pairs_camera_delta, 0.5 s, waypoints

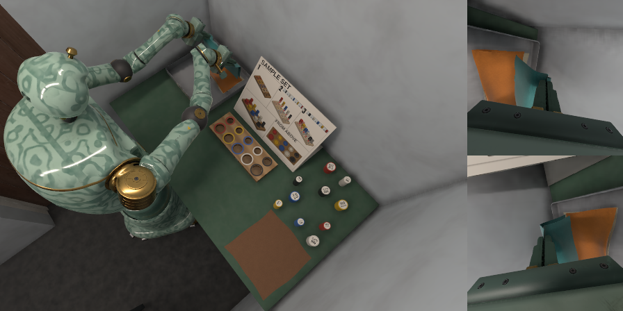R -4 -421 1220, 58 -15 80, -56 64 52, 2. L -126 -566 1273, 56 -17 81, 57 -63 -53, 2. Base. Camera 1164, -1 -34 -94

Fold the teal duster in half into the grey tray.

R: position x=+0 y=+7 z=+16 rotation rx=+0.2 ry=-0.1 rz=+0.0 grip=+3 | L: position x=-2 y=+7 z=+17 rotation rx=-0.1 ry=-0.2 rz=-0.4 grip=-2
